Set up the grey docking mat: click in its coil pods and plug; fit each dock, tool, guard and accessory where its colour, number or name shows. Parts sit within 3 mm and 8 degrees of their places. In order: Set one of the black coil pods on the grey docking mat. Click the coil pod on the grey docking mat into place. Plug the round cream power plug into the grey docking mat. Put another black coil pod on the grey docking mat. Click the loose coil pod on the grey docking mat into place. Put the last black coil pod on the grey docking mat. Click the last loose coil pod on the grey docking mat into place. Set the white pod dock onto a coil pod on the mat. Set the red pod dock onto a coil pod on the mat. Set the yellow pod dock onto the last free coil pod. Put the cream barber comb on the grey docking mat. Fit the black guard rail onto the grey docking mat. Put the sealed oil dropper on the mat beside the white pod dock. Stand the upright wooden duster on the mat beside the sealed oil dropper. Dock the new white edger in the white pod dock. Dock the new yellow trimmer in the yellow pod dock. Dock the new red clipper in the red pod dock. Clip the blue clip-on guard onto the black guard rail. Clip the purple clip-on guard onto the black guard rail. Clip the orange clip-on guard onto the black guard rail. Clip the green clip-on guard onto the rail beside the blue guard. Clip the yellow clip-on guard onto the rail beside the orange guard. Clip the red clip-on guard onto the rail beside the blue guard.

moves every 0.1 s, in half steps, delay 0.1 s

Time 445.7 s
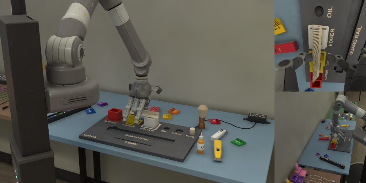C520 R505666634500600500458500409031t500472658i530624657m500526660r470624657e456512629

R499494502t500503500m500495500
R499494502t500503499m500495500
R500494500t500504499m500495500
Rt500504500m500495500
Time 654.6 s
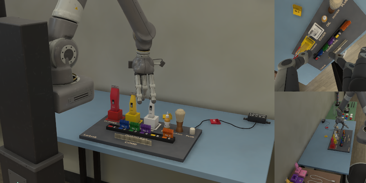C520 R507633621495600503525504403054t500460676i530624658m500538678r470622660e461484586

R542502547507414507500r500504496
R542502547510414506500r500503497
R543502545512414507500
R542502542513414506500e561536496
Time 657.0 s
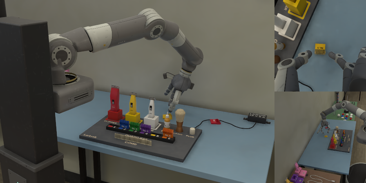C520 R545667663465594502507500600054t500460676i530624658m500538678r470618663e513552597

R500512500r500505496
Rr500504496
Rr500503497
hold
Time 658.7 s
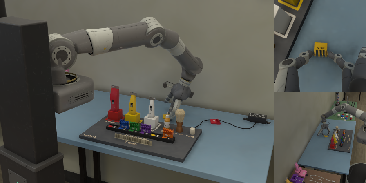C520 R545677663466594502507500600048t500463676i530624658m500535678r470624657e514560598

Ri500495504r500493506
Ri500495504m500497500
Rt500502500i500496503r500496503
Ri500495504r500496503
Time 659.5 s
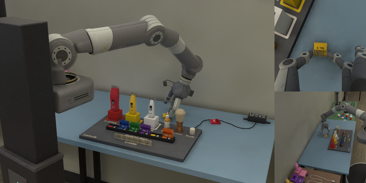C520 R545674663466594502507500600043t500466675i530613666m500532678r470613666e514558598

R500402500i500502499r500498501
R498388499500502500500i500502498m500496499r500498501
R497392489488514500500i500502498
R495410466471538501500
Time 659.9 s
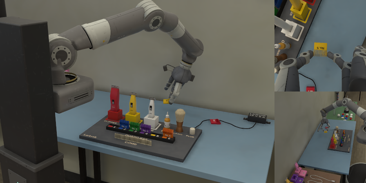C520 R545652662467594502509501600042t500466676i530613667m500532678r470611668e512543595

R493436451455558501500
R491466443448568496500
R490486440446570493500
R491494438445570490500e484494523
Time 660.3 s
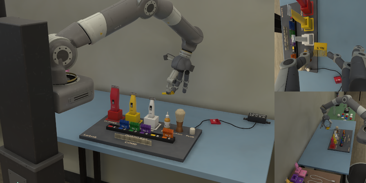C520 R543640651466593486551530581042t500466676i530611668m500532678r470610668e506531597

R491496438446570485500
R491496438446568481500
R490496440445566478500
R490496440446564474500
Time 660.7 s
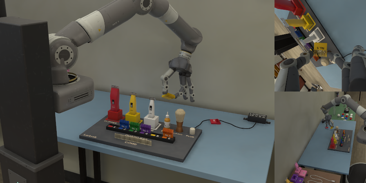C520 R541638637465588468586543527042t500466676i530611668m500532678r470610668e501528602

R492496436448566470500
R491496434453568466500
R489496430461568464500
R489494430470570465500
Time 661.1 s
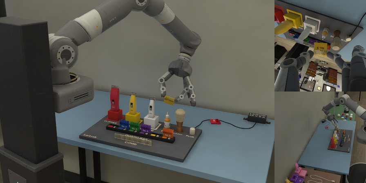C520 R539637622465582454592520465042t500466676i530611668m500532678r470610668e497526607

R491492431480572467500
R493492432493572470500
R494492437504568474500
R493492442513566480500
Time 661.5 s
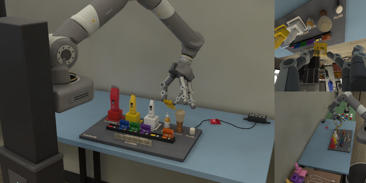C520 R537636607462586466560495420042t500466676i530611668m500532678r470610668e493516602

R495494455513552487500e495452440
R498496477507526493500
hold
hold
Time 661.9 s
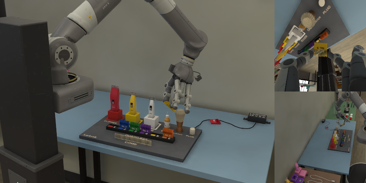C520 R537635600462591484533497405042t500466676i530611668m500532678r470610668e491506591

hold
R499498476512524500500
R495496455522552499500
R495492443525562501500
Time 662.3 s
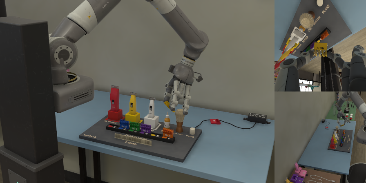C520 R536635597461592494520502402042t500466676i530611668m500532678r470610668e492505589

R494494445525562506500
R493496451526562511500
R493496451526560516500
R495498447526556523500
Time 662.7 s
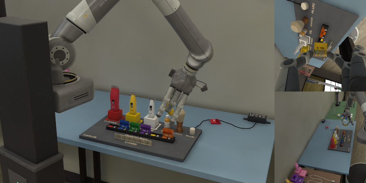C520 R535633587461587530472520406042t500466676i530611668m500532678r470610668e494501572

R494498449525554527500
R495500450525552532500
R494500449526550537500
R494500449526546542500
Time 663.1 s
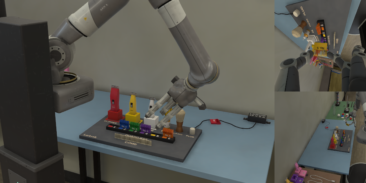C520 R534633576463570561432525431042t500466676i530611668m500532678r470610668e501505557

R493504451527542545500
R492518453528536546500e540578412
R492536455527530545500e540594412
R495556471516518531500
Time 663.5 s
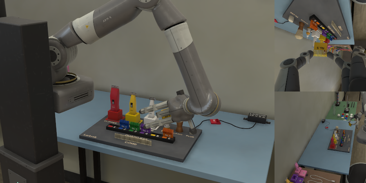C520 R532635565466543584409508460042t500466676i530611668m500532678r470610668e510519539

R498568492506508513500
R499570502
R497568501500500500500
R498566499
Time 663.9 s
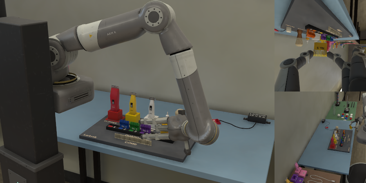C520 R532649563467534588406500465042t500466676i530611668m500532678r470610668e517536531

R500564500
R499564502
R500560500
R500544500
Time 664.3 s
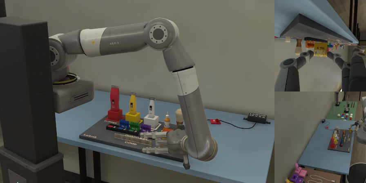C520 R532664563467534588406500465042t500466676i530611668m500532678r470610668e521550529

R500526500
R500512500
hold
hold
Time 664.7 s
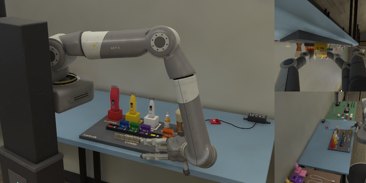C520 R532669563467534588406500465042t500466676i530611668m500532678r470610668e522556529

R499500502
hold
hold
Rt500501500i500503498m500498500
Rt500501500i500501500m500500501
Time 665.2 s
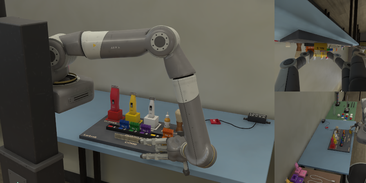C520 R532669563468535588406500466042t500466676i530611668m500532678r470610668e522556529

Rt500498500m500502500
Rt500497500m500503500
Rt500495500m500504499
Ri500502499r500502499
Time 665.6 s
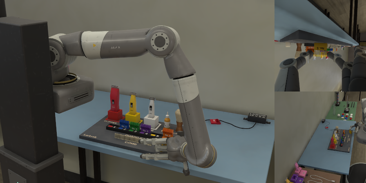C520 R532669563468535588406500465046t500465676i530612668m500534678r470610668e522556529

Ri500507495m500502500r500508495
Ri500509493r500510492
R500492500t500499500i500508493r500509493
R500482500i500506495m500501500r500506494
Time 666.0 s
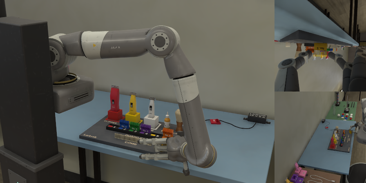C520 R532669563468535588406500465052t500461676i530618663m500537678r470617663e522556529

R500474500i500504496r500504496
R498472499i500505496
R498478499r500502498
R500490500
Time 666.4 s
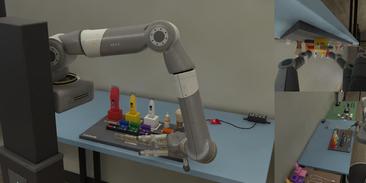C520 R532664563468535588406500466054t500461676i530622660m500538678r470623658e521551530

hold
hold
R500486500499498497500t500508500m500492500
R499472502497496489500t500512500m500488500
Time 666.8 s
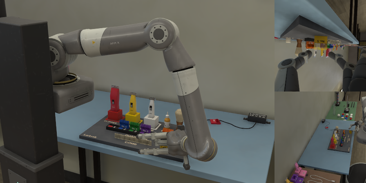C520 R532663563468535588406500466054t500461676i530625657m500538678r470624657e521550530

R498468503490490470500t500504500m500497500e484428518
R499470506482482453500t500503499i500497503m500496499r500499502e476406532
R498478508477474446500t500503500i500499500m500497500r500501500
R496486510475468442500t500503500i500499501m500496500r500499501
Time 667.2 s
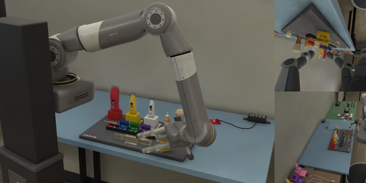C520 R532657564470548583411517458039t500468676i530624657m500530678r470625657e517535534

R498492508472462443500i500498502m500497500r500495504
R498494508471458444500t500502500i500503497m500498500r500500499
R496496510470456449500t500502500i500502498m500497500r500501500
R496496510468454452500t500501500i500503497m500500501r500503498
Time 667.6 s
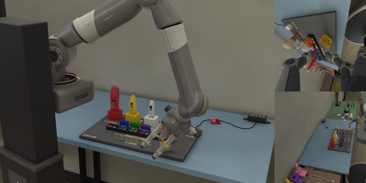C520 R531655565477575563441540430032t500471676i530622660m500526678r470622659e509516546

R496496510465450457500t500502499i500502498m500497499r500499501
R496496510465448462500t500500501i500505496m500501500r500501500
R496498510463446465500
R496500510462444470500t500500501i500503497
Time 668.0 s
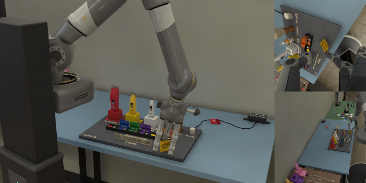C520 R531655567487593535486533407028t500473675i530621660m500524677r470623658e498502559

R498504511461446476500
R499512509465452481500
R499532506477468488500
R499548502490488496500
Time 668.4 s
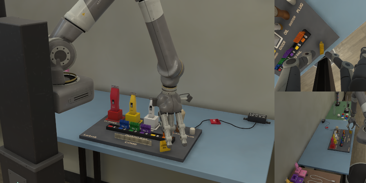C520 R530656568499600505530505405030t500472676i530624657m500526678r470625657e490498575

R501550498
R500544500
R497536501
R498528499
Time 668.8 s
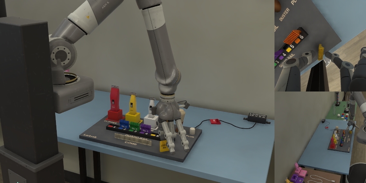C520 R530666568500600501535501406030t500472676i530624657m500526678r470625657e496505577

R500516500
hold
hold
hold
